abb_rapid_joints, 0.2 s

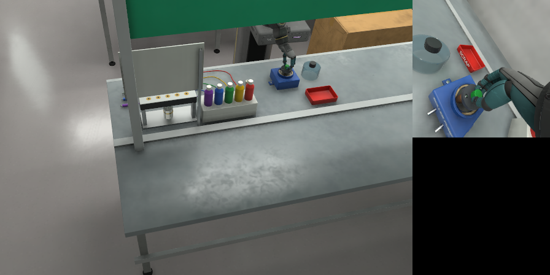R joints 54 17 38 126 50 18 -88, 456 -47 98, 0 0 -100, 92 39 0, 12, tips 13 27 104, 20 51 105, 5 51 105. Torso joints 487. Base. Camera 1865 -761 1249, -66 16 -74, 19 98 3
MoveAbsJ [54.4,17.5,38.3,126.4,50.2,18.1,-88.4], vmax, fine, tool0;
g_MoveTo 11.9;
Set_thumb [13.1,26.5,103.8];
Set_index [19.7,51.2,104.9];
Set_middle [5.1,50.8,105.1];
Set_torso [487.2];
Set_base [0.0,0.0,0.0];

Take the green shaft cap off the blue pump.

MoveAbsJ [54.1,16.9,37.9,126.2,49.6,18.7,-87.6], vmax, fine, tool0;
g_MoveTo 0.0;
Set_thumb [14.1,44.5,97.8];
Set_index [18.7,42.2,101.9];
Set_middle [4.3,40.8,101.1];
Set_base [0.0,0.2,0.0];
